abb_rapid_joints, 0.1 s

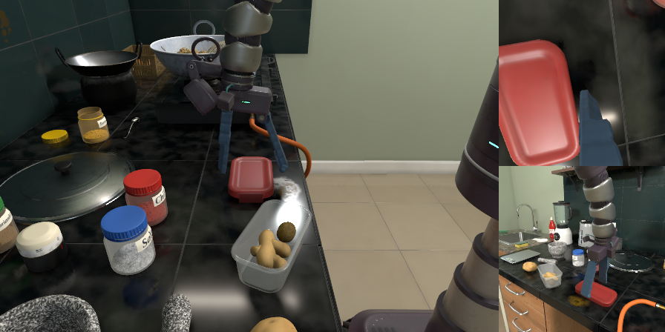R joints 2 24 5 18 3 10 75, 655 -61 859, 14 6 -99, 99 -1 14, 116. Torso joints 343. Camera 595 580 1236, 1 -86 -51, -100 -1 0
MoveAbsJ [2.1,23.7,5.3,18.0,3.2,9.8,75.2], vmax, fine, tool0;
g_MoveTo 115.5;
Set_torso [342.7];

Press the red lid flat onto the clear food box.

MoveAbsJ [1.6,24.3,5.6,17.9,3.8,9.1,74.5], vmax, fine, tool0;
g_MoveTo 116.0;
